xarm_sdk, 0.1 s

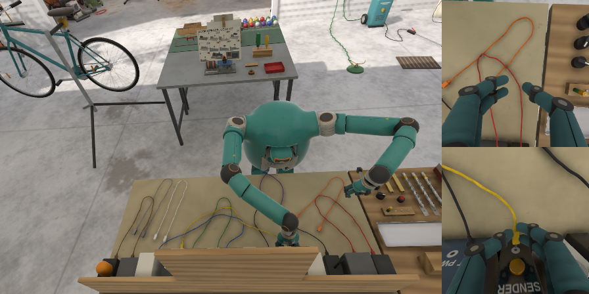R 593 -26 912, 8 6 -99, -4 100 6, 5, tips 0 -11 145, 12 9 146, -12 13 147. L 372 310 994, -22 -5 -97, -1 100 -5, 22, tips 0 20 145, 12 -19 146, -12 -19 146. Base. Camera 973 -209 2038, -67 -9 -74, -2 100 -10
right.set_servo_cartesian([592.7, -26.1, 912.1, 176.7, 4.8, -177.7])
right.set_gripper_position(34)
right.move_thumb(0.0, -11.3, 145.1)
right.move_index(11.5, 9.2, 146.5)
right.move_middle(-11.5, 12.5, 146.9)
left.set_servo_cartesian([371.8, 310.4, 994.4, -177.2, -12.7, 180.0])
left.set_gripper_position(149)
left.move_thumb(0.0, 20.0, 145.3)
left.move_index(11.5, -19.2, 146.4)
left.move_middle(-11.5, -19.2, 146.4)
base.move(0.0, 0.0, 0.0)

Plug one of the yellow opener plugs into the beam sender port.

right.set_servo_cartesian([598.4, -26.0, 911.3, 176.6, 4.9, -177.8])
right.set_gripper_position(0)
right.move_thumb(0.0, 8.4, 135.2)
right.move_index(11.5, -6.7, 138.6)
right.move_middle(-11.5, -4.2, 139.6)
left.set_servo_cartesian([371.9, 310.1, 994.6, -177.2, -12.7, 179.9])
left.move_thumb(0.0, 20.0, 145.4)
left.move_index(11.5, -19.7, 146.8)
left.move_middle(-11.5, -19.1, 146.4)
base.move(0.1, 0.0, 0.0)
